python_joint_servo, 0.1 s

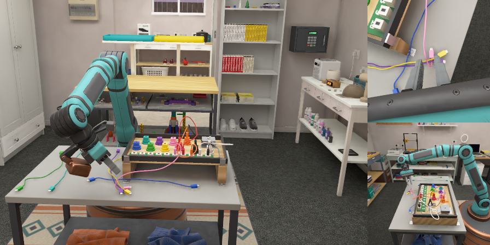R joints -21 25 80 30 96 55, 734 381 84, -48 36 -80, 59 80 0, 22. Camera 1610 1023 568, -87 -39 -29, -42 91 2
arm.servo_j([-0.369, 0.432, 1.390, 0.531, 1.674, 0.962])
arm.gripper.move(0.022)

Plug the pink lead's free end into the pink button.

arm.servo_j([-0.354, 0.412, 1.446, 0.576, 1.595, 1.038])
